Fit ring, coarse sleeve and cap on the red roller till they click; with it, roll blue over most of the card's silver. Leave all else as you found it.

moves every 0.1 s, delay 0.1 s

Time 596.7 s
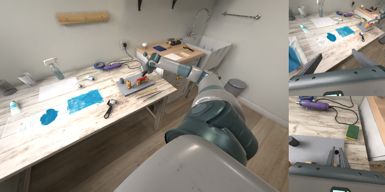C546 R494621439469578555587500550017e590582364 L345592264516563576595470505128e363593146

R467469457500482500500e496492505
R459473448500478500500e492495506
R456476443500477500500
R454477440500476500500
R456480442500477500500
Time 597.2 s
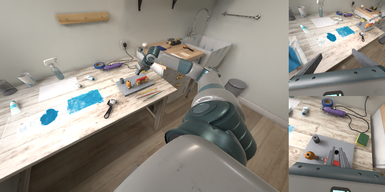C546 R480610421456577546572500570017e587580366 L345592264516563576595470505128e363593146

R460485447499479500500
R468493457499483501500
R478501469499489501500
R487506481
R494505490
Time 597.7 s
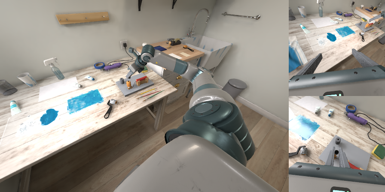C546 R466606403447578533553500585017e581583368 L345592264516563576595470505128e363593146

R498503496500499500500
hold
R500500499
hold
hold
R501502499
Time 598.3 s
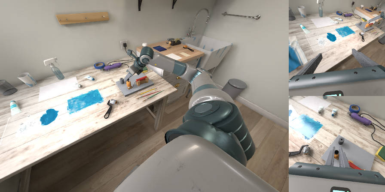C546 R465608402446578533552500585017e580584368 L345592264516563576595470505128e363593146

R501506499
R501510500
R501511500
R501511500
R501511499
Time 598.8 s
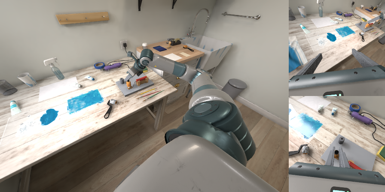C546 R465611402446578533552500585017e581585367 L345592264516563576595470505128e363593146

R501511499
R501511499
R501512499
hold
hold
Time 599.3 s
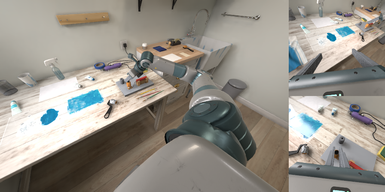C545 R465612403445576534552500585017e582585367 L345592265516563576595470505128e363594147

hold
R501505500
R501501500499500499521
R500500500
hold
R501496499
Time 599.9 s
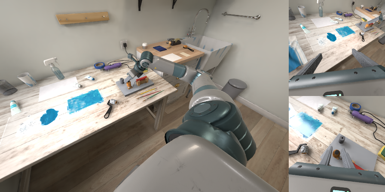C546 R465613402446577533552500585038e582585367 L345592264516563576595470505128e363593146

R502495498
R506491496
R511487495500499500507
R515483494500496501500
R517482495500492502500
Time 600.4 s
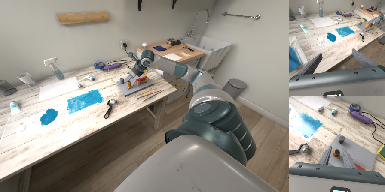C546 R467609401445577532551500586045e584583367 L345592264516563576595470505128e363593146

R516486498500488503500
R514491503500484504500
R513496506499480505500
R513498508499478506500
R512498509500477506500
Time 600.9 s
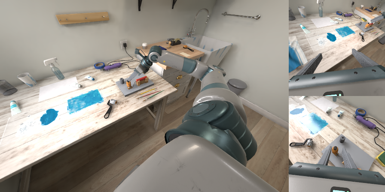C546 R473606402436574519531503595045e595575363 L345592264516563576595470505128e363593146

R513497509500478507500
R513497509501478507500
R513498509500477507500
R513498508500477506500
R513498508500477506500
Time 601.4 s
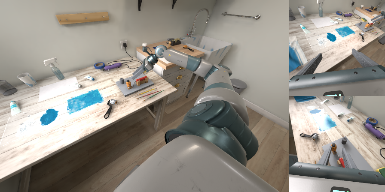C546 R477606406427568497500505600045e597575362 L345592264516563576595470505128e363593146

R514498508501477506500
R514498507501477507500
R514498507500477507500
R515498507500477506500
R516499509500477506500
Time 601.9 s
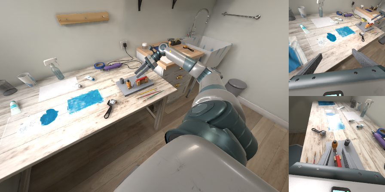C546 R483605409426562474469503595045e589581365 L345592264515563576595470505128e363593146

R518500510501479505500
R521504514500482505500
R524506517500486503500
R522508517500491502500
R519507515
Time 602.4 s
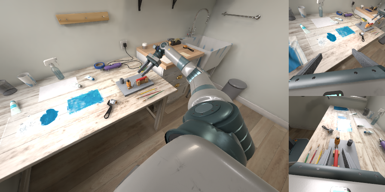C546 R491607415430557457447500585045e577584370 L345592264515563576595470505128e363593146

R512505510
R507502505
hold
hold
hold
R498505497
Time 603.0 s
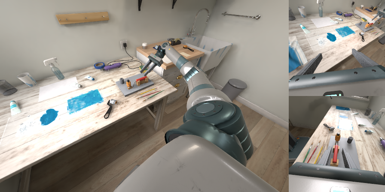C546 R494609418431557456446500584045e575583370 L345592264516563576595470505128e363593146

R496511496
R493518494
R492520493500501500500
R492519493
R494517494
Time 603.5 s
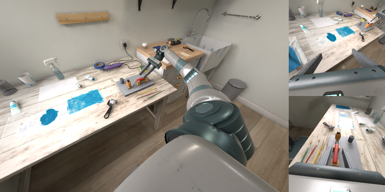C546 R492615416431557456446500584045e575586369 L345592264516563576595470505128e363593146

R495513495
R495511495
R497507497
R498504498
R500501499
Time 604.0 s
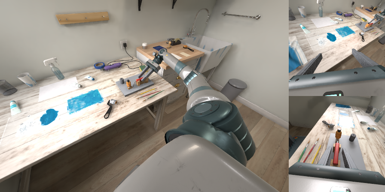C546 R490619415431557456447500585045e575588368 L345592264516563576595470505128e363593146

R500500499500500500460
R501499499500500500460
R501499499501500500473
hold
hold
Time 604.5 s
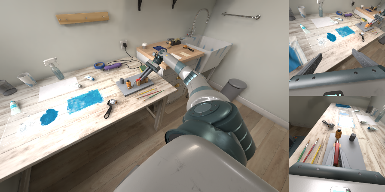C546 R490620415431557457447500585017e575588368 L345592264516563576595470505128e363593146

R501499499500500500500
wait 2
R500489499
R500480498
R497473496499501500500
R492474491496503500500
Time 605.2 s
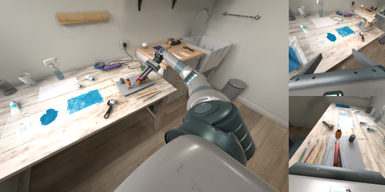C546 R490616414431558457447500585017e576587369 L345592264516563576595470505128e363593146

R481480482492507499500
R470487473487512498500
R458491464483516497500
R450492457479520497500
R445493453477521497500
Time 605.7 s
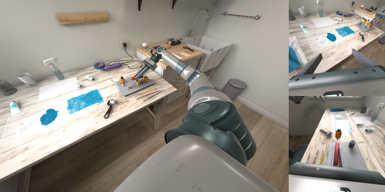C546 R477610404426553459462516591017e580588366 L345592264516563576595470505128e363593146

R442493451476522497500
R442494450475523497500
R442494450475523496500
R442494450475523496500
R442493451476522497500
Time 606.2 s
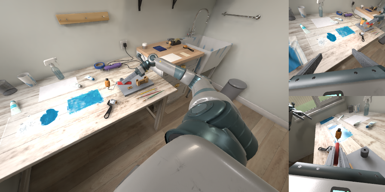C546 R454608386417545467492548587017e582592364 L345592264516563576595470505128e363593146

R442494452476523497500
R443494452476523497500
R445494453477522497500
R447494454478520497500e464515507
R448494455478520497500e454530501
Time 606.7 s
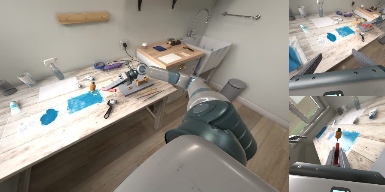C546 R432607368411542480519572566017e574595366 L345592264516563576595470505128e363593146

R447494455477520497500e443541496
R446494455477522497500
R445494455476523497500
R445494455476523497500
R445494454476524496500
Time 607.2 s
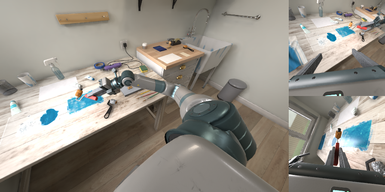C546 R410606350410542492538587533017e548613363 L345592264516563576595470505128e363593146

R445495454476524496500e404541464
R445495453476524496500e403532461
R446495453476523496500e405521459
R446496453476523496500e407516453
R447496452476523496500e409511446
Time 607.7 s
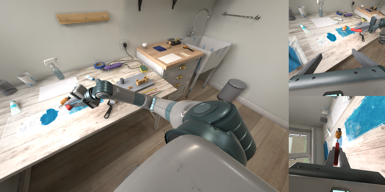C546 R388605332412547506547588490017e510625348 L345592264516563576595470505128e364593146

R447496452476523496500e412507439
R449497453477522496500e420498442
R452497455478521496500e432480465
R460497462482518497500e447470486
R470497471486514498500e462469499
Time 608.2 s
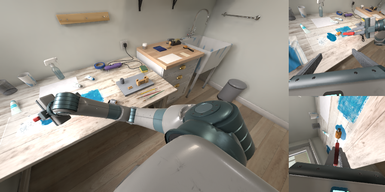C546 R367604314418555516542576450017e480623331 L346592264516563576595470505128e364593147

R481498482491508499500e476478501
R491498490494504500500e487487501
R497499496e495494501
Re498498500
R501499500500500500500
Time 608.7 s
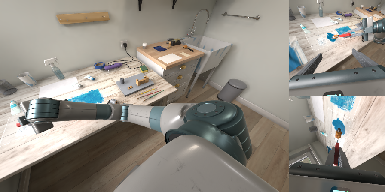C546 R362604309420558517539571441017e474617331 L346592264516563576595470505128e364593146

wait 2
R501505500e503500502
R501516500e508501507
R501526500e512501512
R501530501e514500515
R495525510e510495516
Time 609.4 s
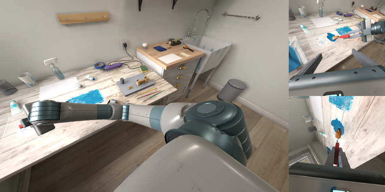C546 R362609309420558517539571441017e477617334 L346592264516563576595470505128e364593147

R485516525e505489516
R474507540e499484516
R467503552e495479515
R464502557e491477513
R465502556
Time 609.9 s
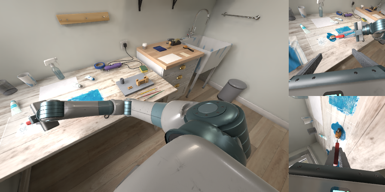C546 R353614322419557517538572442017e478612341 L345592264515563576595470505128e364593147

R480502535
R501501503
R522501472499501498500
R535502451e505518489
R539502443e505519487
